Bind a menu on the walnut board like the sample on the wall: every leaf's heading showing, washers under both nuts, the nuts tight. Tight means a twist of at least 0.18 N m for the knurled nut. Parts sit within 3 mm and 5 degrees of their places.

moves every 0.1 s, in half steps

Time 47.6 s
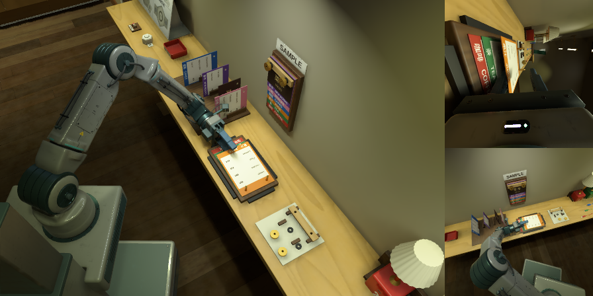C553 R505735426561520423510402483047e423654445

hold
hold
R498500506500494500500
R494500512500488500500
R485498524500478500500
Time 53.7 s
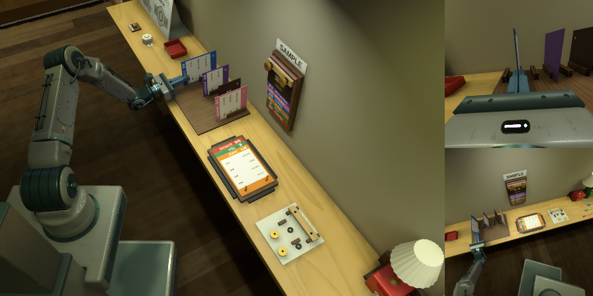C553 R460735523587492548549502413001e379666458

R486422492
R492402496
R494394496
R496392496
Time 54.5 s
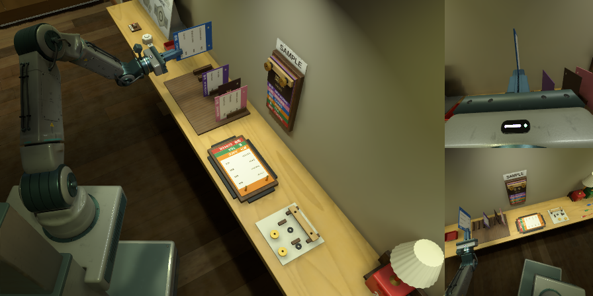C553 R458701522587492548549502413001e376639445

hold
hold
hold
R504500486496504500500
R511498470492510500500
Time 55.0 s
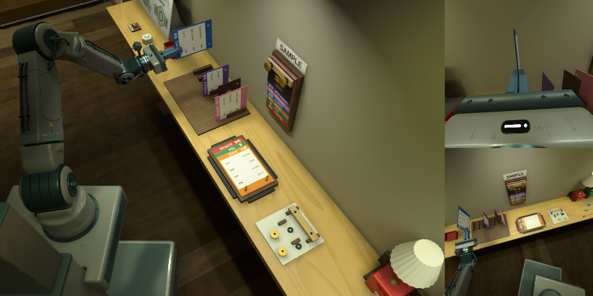C553 R458700521588492548548501412001e376638444

R523498445484516500500
R532498425476522499500
R538496411470526499500
R538496407470528497500
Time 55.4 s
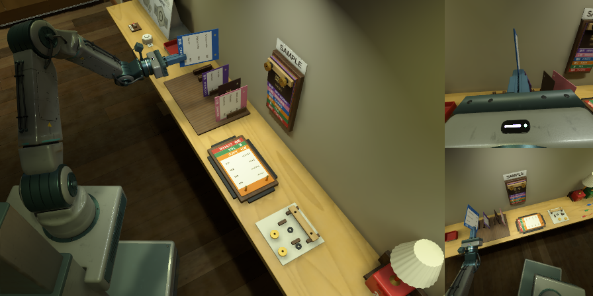C553 R463700508593498536536487407001e377633440

R538496405470528497500
R538498405468528499500
R540496403468528499500
R540496403468528499500
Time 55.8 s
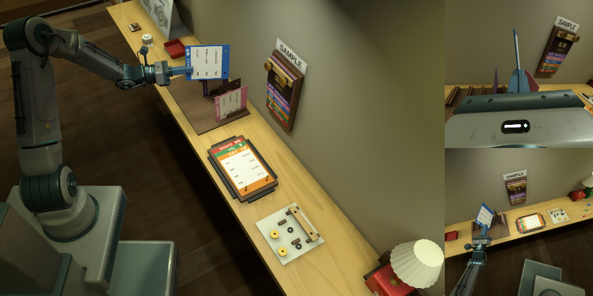C553 R471699489598502518518466408001e378628436

R540498405470528497500
R540498405470528499500
R540502409470528501500
R538502413470528503500
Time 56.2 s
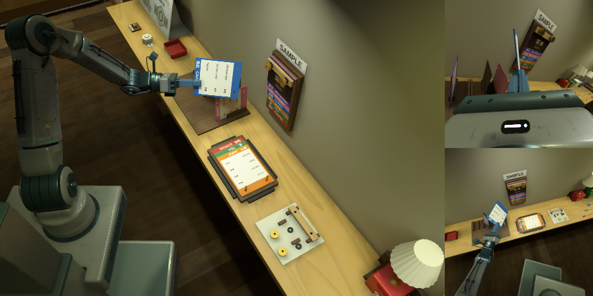C553 R479699470600503498501447415001e381626435

R538506419470528503500
R536508423472528507500
R534510425472526509500
R532510429474526511500
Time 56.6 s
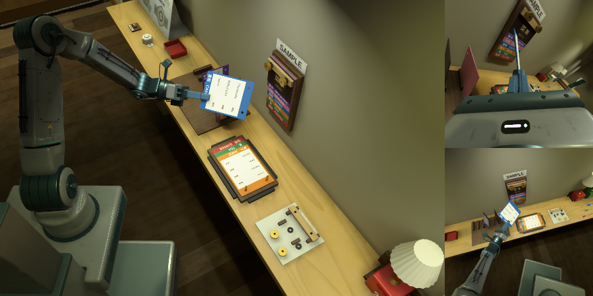C553 R487700454598505479489430429001e386627435

R528514433474526513500
R527516439474526515500
R525518441476526517500
R525522445476526519500
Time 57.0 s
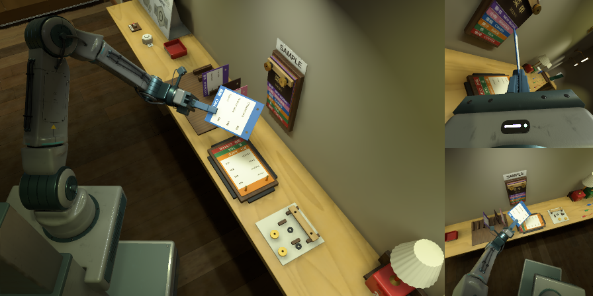C553 R493703441591509460485417446001e392628436

R523524449478526521500
R523526453477526523500
R523526455479526524500
R525528455477526523500
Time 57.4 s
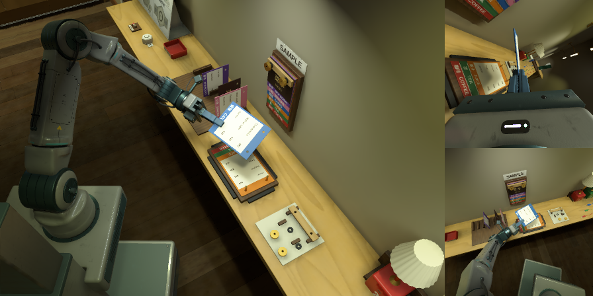C553 R497708431580515443490408462001e401632438

R525528453477526523500
R525530455479526524500
R523538463482524522500
R521552474482522520500
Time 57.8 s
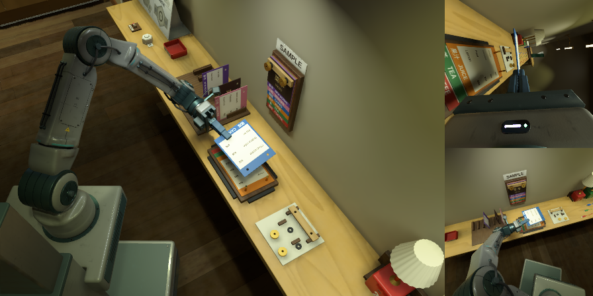C553 R502715422566517427500403477001e412638440

R516566488486518516500
R514570498488514512500
R508558502492508508500
R506538502496506506500
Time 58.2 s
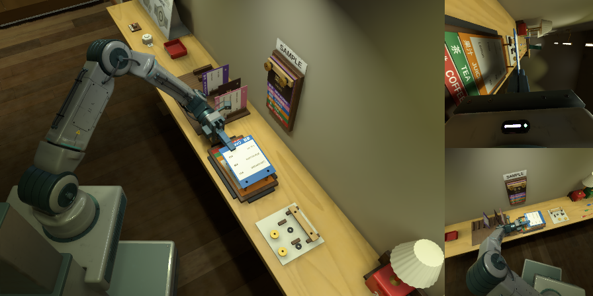C553 R505728421556516419507401486001e421651444

R502518500
hold
hold
R500498500
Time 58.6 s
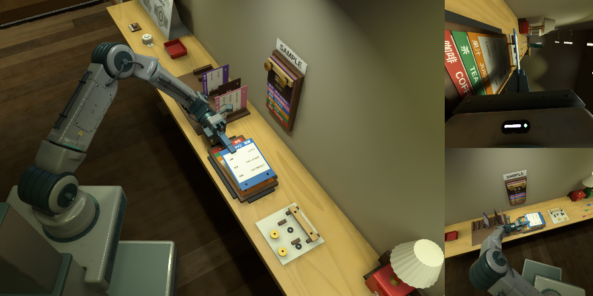C553 R505730421555516418508401486001e422653445

hold
hold
R500504500498500500500
R500508500
R500514500
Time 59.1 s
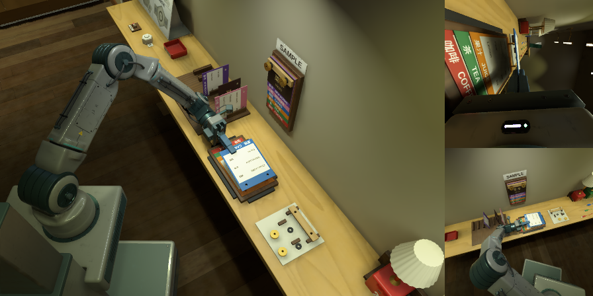C553 R505731421555516418508401487001e422654445

R502514498502500500500
R502514498506500502500
R502512498508500504500
R500510498508500504500
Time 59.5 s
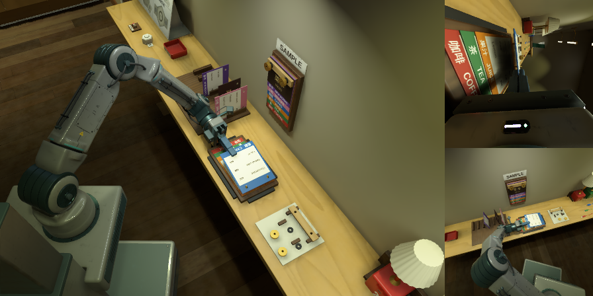C553 R506734421554520418510402483001e424654445

R500510500508500504500
R500506500
hold
hold
R500500500500500500540
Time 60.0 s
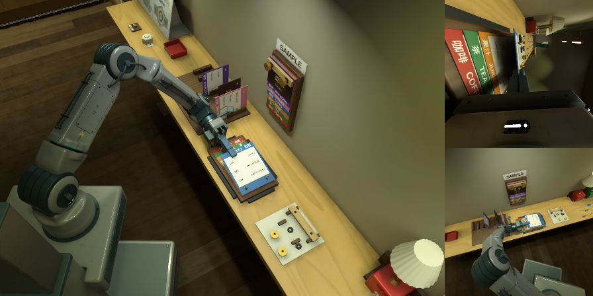C553 R506735421554523419512403480001e424653444

R500500500500500500540
R500500500500500500538
hold
hold
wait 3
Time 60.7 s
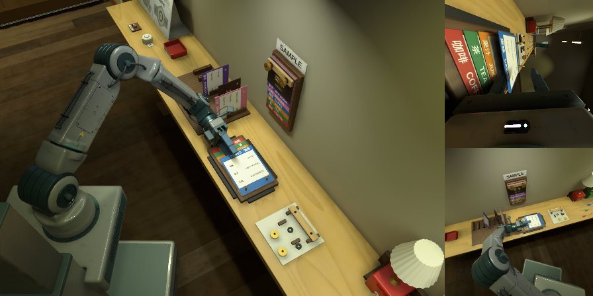C553 R506735421554523419512403480051e424653444

R496500504500494500500
R492500512500488500500
R485500524500478500500
R483498534500468498500e452482513
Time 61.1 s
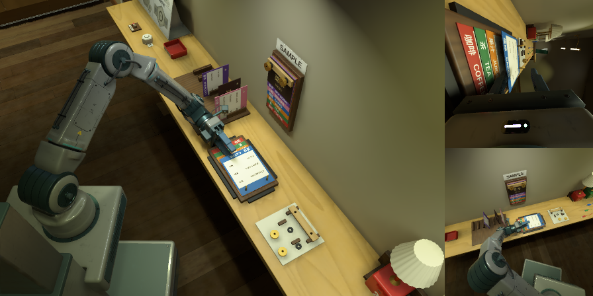C553 R504735424562523425514403482051e421651444

R481496538506466498500e444474509
R481494538512468496475e448468503
R483492536522474494500
R485490534530478493500
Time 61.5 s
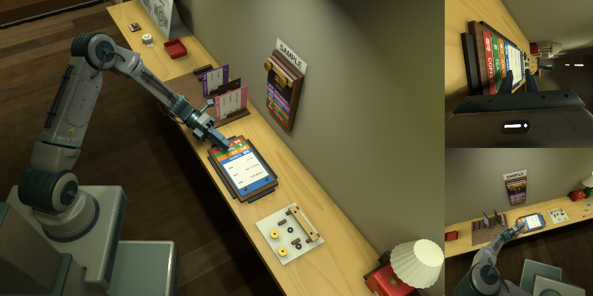C553 R500734431577527443515404474026e411646445

R485488534534480493500
R485486532536482491500
R485486532536482491500
R487486534536482493500
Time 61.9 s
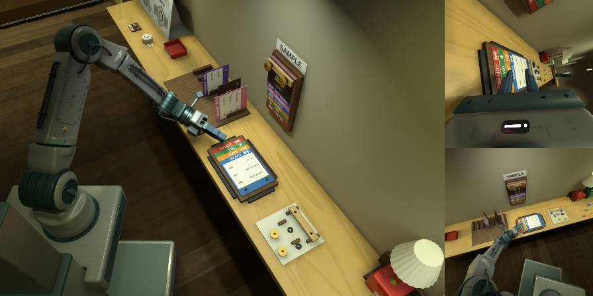C553 R498731438585535461514413453026e404638442

R487486534536482493500
R487486532536482491500
R485488534536482491500
R487486534536482491500
